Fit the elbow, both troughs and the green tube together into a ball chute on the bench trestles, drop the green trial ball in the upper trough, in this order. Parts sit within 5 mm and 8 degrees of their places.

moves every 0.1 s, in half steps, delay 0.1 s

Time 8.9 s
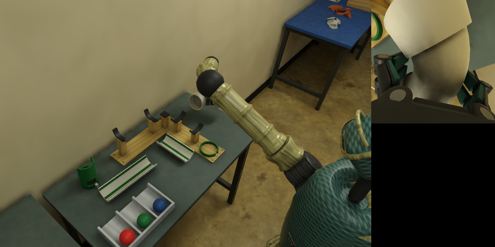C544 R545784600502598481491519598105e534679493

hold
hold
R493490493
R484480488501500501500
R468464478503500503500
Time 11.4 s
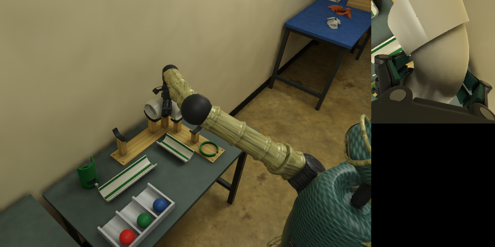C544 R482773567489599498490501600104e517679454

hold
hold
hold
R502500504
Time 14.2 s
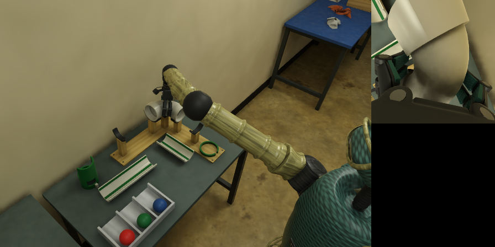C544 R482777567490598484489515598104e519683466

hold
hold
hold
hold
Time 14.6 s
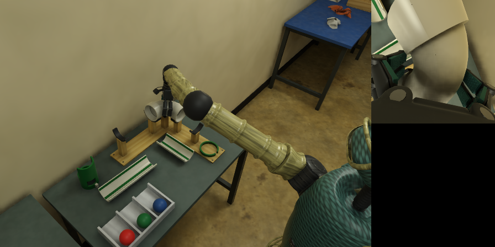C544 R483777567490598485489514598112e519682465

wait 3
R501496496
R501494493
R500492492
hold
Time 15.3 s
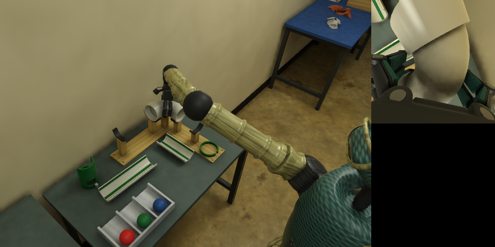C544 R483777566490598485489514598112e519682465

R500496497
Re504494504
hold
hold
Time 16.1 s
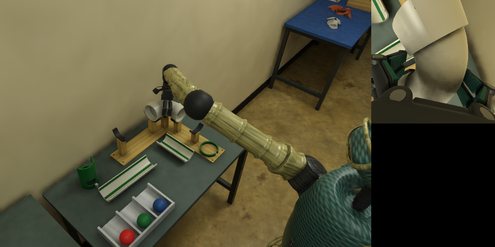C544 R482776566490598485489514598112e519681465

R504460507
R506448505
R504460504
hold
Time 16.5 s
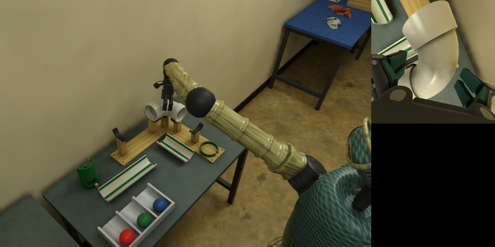C544 R483767568490598485489514598112e521678465

hold
hold
hold
R503492497
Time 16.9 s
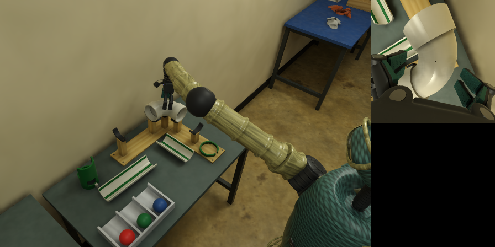C544 R483767568490598485489514598112e521678465

R501482499e503482503
R501472499e502468504
R501462499e500462503
R503454497e500460500
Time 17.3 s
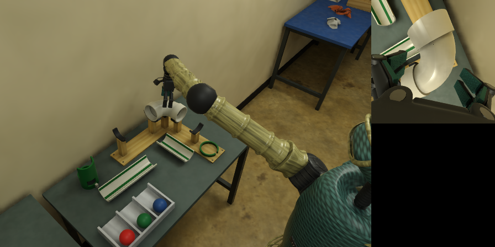C544 R483761568490598485489514598112e522672466

R500446497e501456499
R501452499e500460500
R501458499e499462501
R501460499e499460501
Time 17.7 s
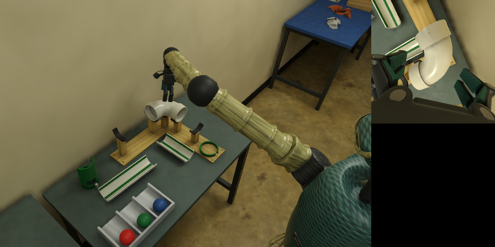C544 R483752568490598485489514598112e522665465

R501458499e500458503
R501456499e501460501
R501462499e499464501
R500460497e499462501
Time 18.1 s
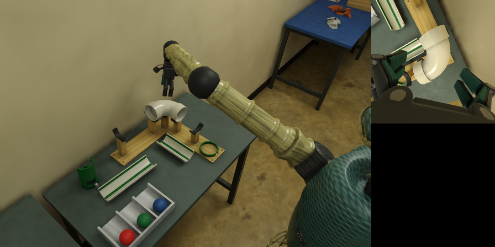C544 R483743568490598485489514598112e522656465

R500460497e499462501
R501460499e499462501
R501458499e500460503
R501460499e500460503
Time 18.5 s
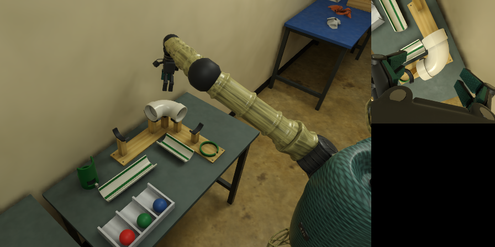C544 R483734568490598485489514598112e522647465

R501460499e500462500
R501460499e500462500
R500460497e500462500
R501464499e499464501
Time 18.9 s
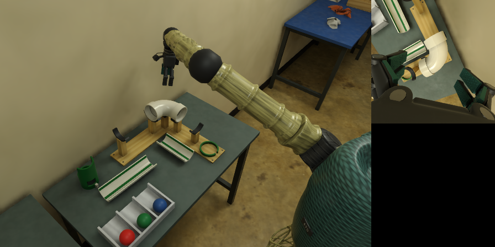C544 R483725568490598485489514598112e522636465

R501476499e497470503
R501490499
hold
hold
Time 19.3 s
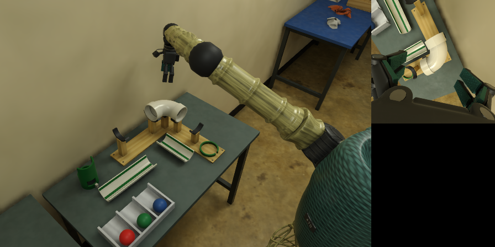C544 R483722568490598485489514598112e521632466

hold
hold
R504502490500504500500
R505512480500508497500
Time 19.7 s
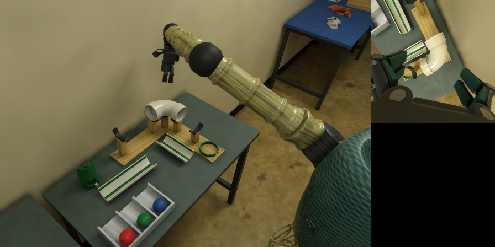C544 R483722568490598485489514598112e521632466

R507530466503516494500
R511544450504526493500
R514558433503536491500
R519570422504540490500
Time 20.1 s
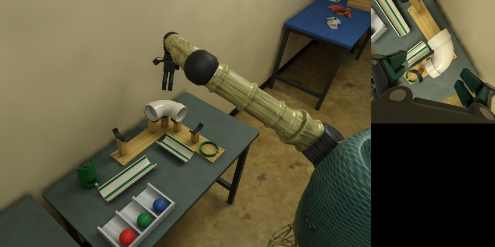C544 R485731560492599488506513599112e518635457

R522576419507542490500e471534412
R520576417507544490500
R520574417505542491500
R519576422505540491500
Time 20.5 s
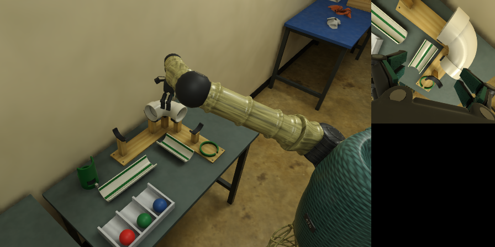C544 R490750540496600495542506590112e510645433

R518582432507536493500
R515590443505530494500
R510596460503520497500
R505600477501512499500
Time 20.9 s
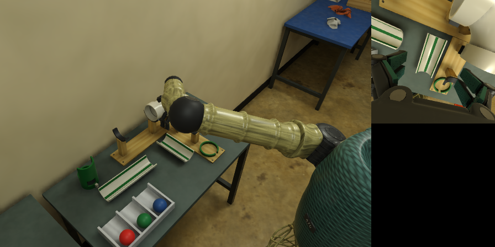C544 R493767528500600499561501579112e507655422

R503594491e486550512
R501580499
R501556499
R501534499
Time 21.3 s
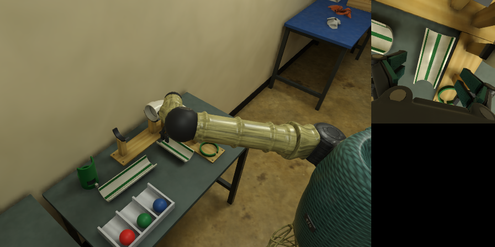C544 R493788526500600499564500577112e503668423

R501512499
hold
hold
R500504497
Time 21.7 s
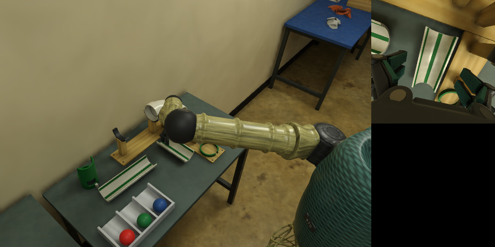C544 R494790526500600499564500577112e503670424

R499512499
R500522500
R500530500
R500538500
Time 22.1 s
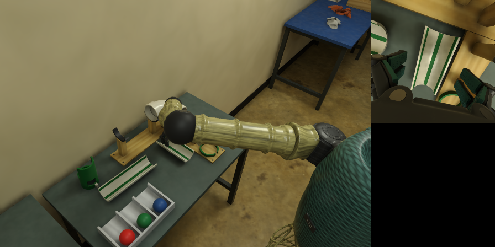C544 R493794526500600499564500577112e502671424

R501544501500502500500
R503542500
R500534500
R500522500
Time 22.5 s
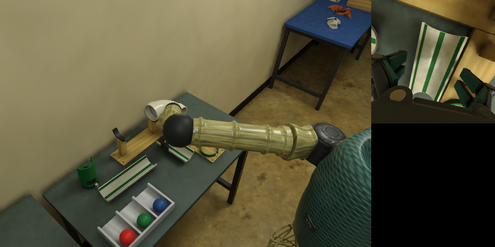C544 R493803526500600499564501577112e501678427

R501514499
hold
hold
hold
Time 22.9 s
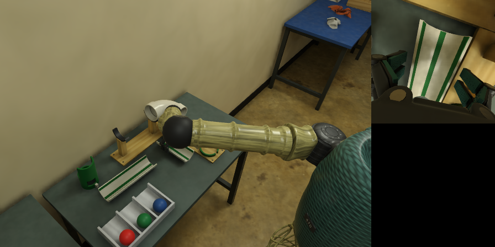C544 R493806526500600499564500577112e501680428

R500498497500500500460
R500500497500500500460
R500500500500500500460
R500498500500500500460
R500498500500500500490
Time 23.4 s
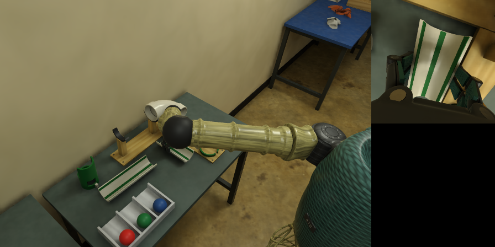C544 R493806526500600499564501577088e501680428

R501498499500500500490
R501494499500500500490
R501484499
R500468500
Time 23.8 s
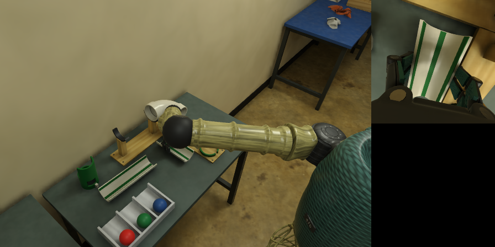C544 R493805526500600499564501577088e501679427

R501452499
R501442499
R501438499
R500448500
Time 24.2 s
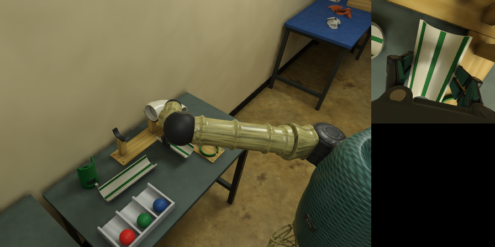C544 R493795526500600499564501577088e502674425

R501464501
R500480500
hold
hold
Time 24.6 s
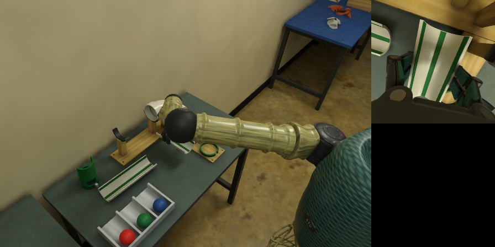C544 R493789526500600499564501577088e503669424

hold
R501496499
R501494499
R501484499
R501472499
R501448499
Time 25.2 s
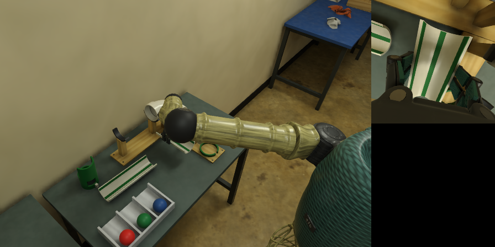C544 R493787526500600499564501577088e503668423

R504426498
R511408502
R523398505499498499500
R537400513497498500500e520432505
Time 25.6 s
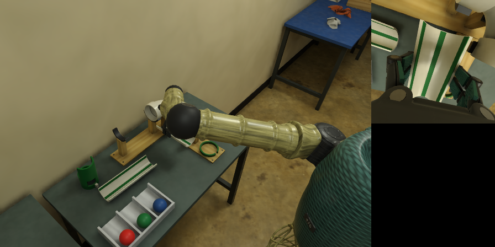C544 R494773526500600499564500577088e505660420

R554412521494498500500e522432521
R573428528493496499500e519442532
R583446532493496499500e517452541
R583478532494496500500
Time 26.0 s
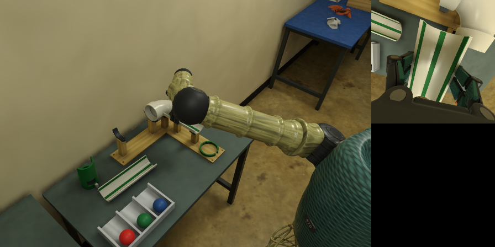C544 R506753531500600496562503578088e510645424

R580512529494496500500
R569542526494496500500
R550564523496496499500
R533574517
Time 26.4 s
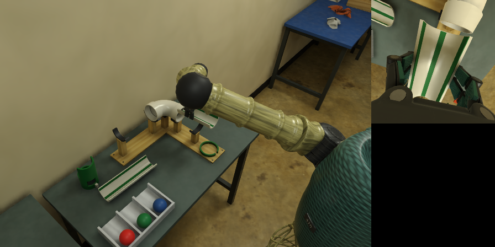C544 R523755537499600492560507580088e511642436

R515572514499500499500e491534544
R500558511e494530538
R490544510e494528524
R486532509e493524513
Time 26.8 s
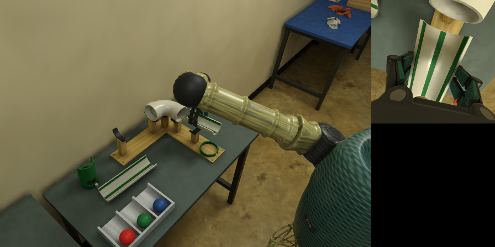C544 R527771541500600490559508580088e509650446

R487522507e495520511
R490510505e497510506
R496502502e500504503
R500498500e500500500
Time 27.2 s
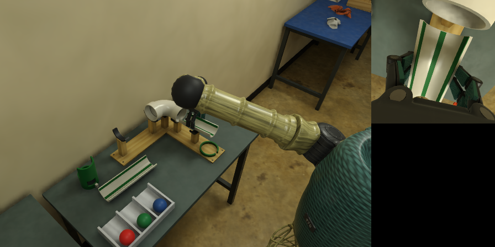C544 R524777543500600490559508580088e508654449

hold
hold
hold
R500498500
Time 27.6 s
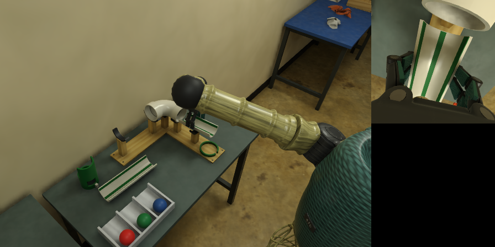C544 R523777543500600490559508580088e508654449

R499498501
R496500504499498501500
R492500506
R492498506
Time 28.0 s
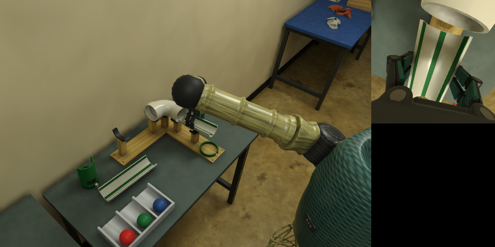C544 R523777544499599490558509581088e508654450

R493498507
R496498507
R500496506
R500496506
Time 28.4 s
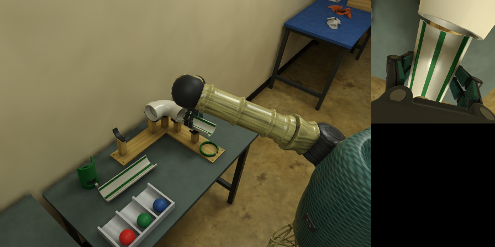C544 R521777546499599490558509581088e508655451

R499496504
R496498504
R494498503
R494496503
